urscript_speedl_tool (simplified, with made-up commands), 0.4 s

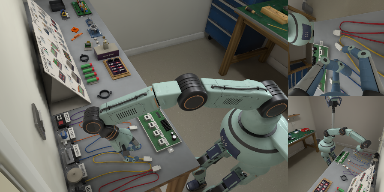R 7 825 464, 65 76 -5, -76 65 5, 39, tips 0 29 103, 23 13 147, -23 13 147. Base. Camera 901, 2 73 69, 100 -3 0

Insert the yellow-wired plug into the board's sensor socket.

speedl(in_tool([-0.002, 0.010, 0.048, 0.00, -0.02, -0.02]), a=5)
rq_move(186)
set_thumb([0.000, 0.000, 0.000])
set_index([0.000, 0.000, 0.000])
set_middle([0.000, 0.000, 0.000])
set_base([0.000, 0.000, 0.000])
